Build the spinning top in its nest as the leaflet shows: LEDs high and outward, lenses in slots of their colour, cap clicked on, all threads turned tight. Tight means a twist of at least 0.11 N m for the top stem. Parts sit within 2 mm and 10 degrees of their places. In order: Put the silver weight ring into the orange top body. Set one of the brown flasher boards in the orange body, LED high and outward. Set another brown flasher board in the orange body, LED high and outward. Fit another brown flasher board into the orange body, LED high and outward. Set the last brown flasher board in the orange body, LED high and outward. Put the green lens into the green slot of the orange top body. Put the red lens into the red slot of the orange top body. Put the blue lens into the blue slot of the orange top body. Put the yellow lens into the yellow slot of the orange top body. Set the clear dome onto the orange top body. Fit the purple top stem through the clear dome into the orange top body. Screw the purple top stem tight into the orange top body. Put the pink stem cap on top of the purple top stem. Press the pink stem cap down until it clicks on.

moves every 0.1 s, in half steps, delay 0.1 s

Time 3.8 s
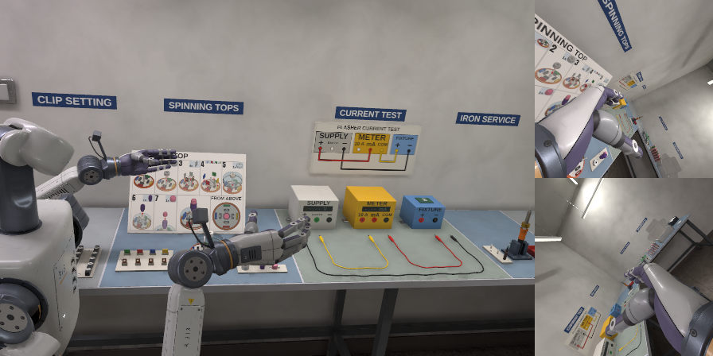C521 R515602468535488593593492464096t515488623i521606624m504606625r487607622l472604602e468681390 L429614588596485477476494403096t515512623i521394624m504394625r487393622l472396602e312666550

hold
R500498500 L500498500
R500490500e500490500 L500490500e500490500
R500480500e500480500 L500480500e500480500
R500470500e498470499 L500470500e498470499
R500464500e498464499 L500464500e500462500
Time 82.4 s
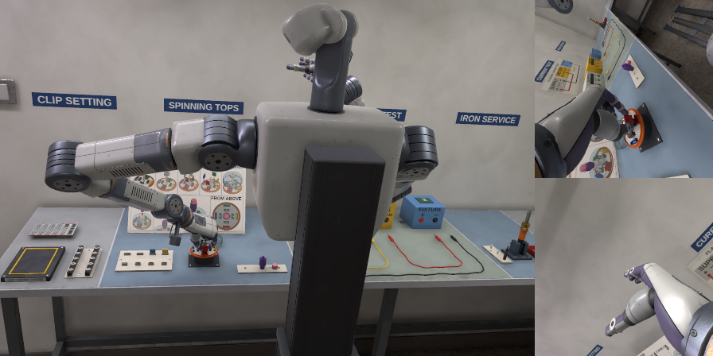C521 R526539622408488538539492592096t515488623i521606624m504606625r487607622l472604602e603618573 L465678567497589546402507481006t515468625i516438625m506457572r490459564l479461558e397591492

L500504500500496500500
L500506500500494500500
L499508502
L500506500
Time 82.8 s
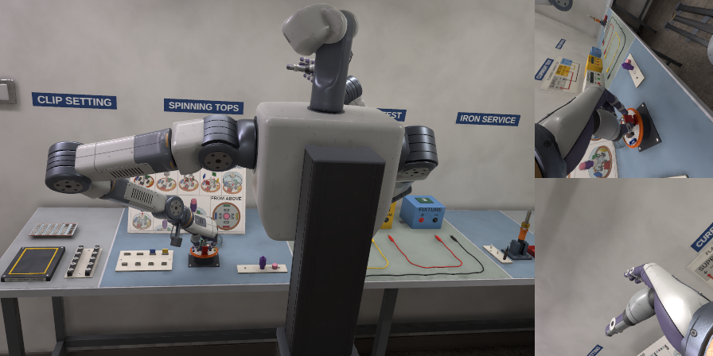C521 R526539622408488538539492592096t515488623i521606624m504606625r487607622l472604602e603618573 L465678567496589546403507478006t515468625i516438625m506457572r490459564l479461558e397591492

L500506500
hold
hold
hold
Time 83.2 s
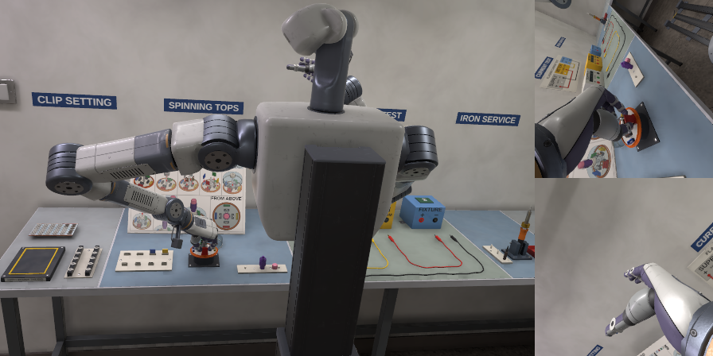C521 R526539622408488538539492592096t515488623i521606624m504606625r487607622l472604602e603618573 L465680567496589546403507478006t515468625i516438625m506457572r490459564l479461558e397592492

hold
L500502500
L500506500
L500506500
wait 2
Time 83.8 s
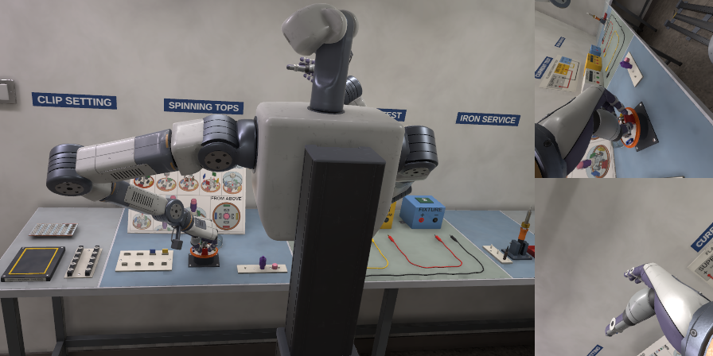C521 R526539622408488538539492592096t515488623i521606624m504606625r487607622l472604602e603618573 L465680567496589546403507478006t515468625i516438625m506457572r490459564l479461558e397593492

L500504500
L500506500
L500506500
L500504500
hold
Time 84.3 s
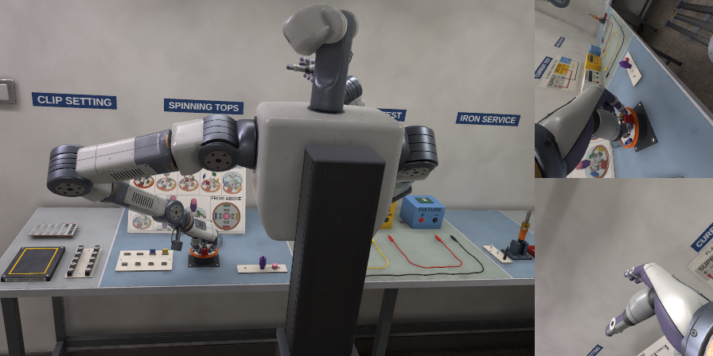C521 R526539622408488538539492592096t515488623i521606624m504606625r487607622l472604602e603618573 L465681567496589546403507478006t515468625i516438625m506457572r490459564l479461558e397593492

hold
hold
hold
Lt501497499m500500499
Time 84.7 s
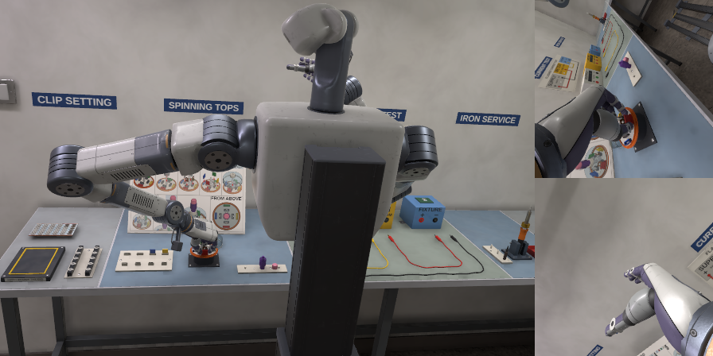C521 R526539622408488538539492592096t515488623i521606624m504606625r487607622l472604602e603618573 L465682567496589546403507478005t515468625i516438625m506457572r490459564l479461558e397593492

Lt501499500i500501500
Lt500501500i500499500m500500501
Lt500502500i500498500m500500501
Lt500504500i500496500
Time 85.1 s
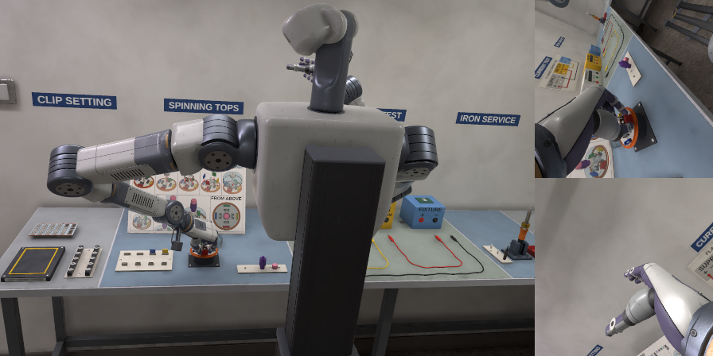C521 R526539622408488538539492592096t515488623i521606624m504606625r487607622l472604602e603618573 L465682567496589546403507478006t515468625i516437626m506457572r490459564l479461558e397593492

hold
Lt500503500i500499500m500500501r500500501l500500501
Lr500500502
Li499500500m500500501l500500501
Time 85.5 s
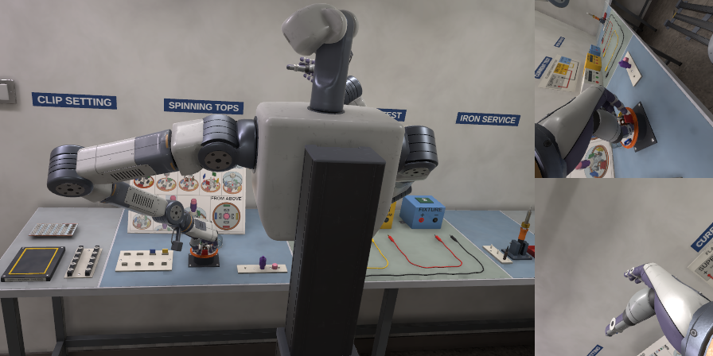C521 R526539622408488538539492592096t515488623i521606624m504606625r487607622l472604602e603618573 L465682567496589546403507478012t515472625i516434626m506457573r490459564l479461558e397593492

L500490500l500500501
L498474499
L483466504m500500501
L461470508500502500500
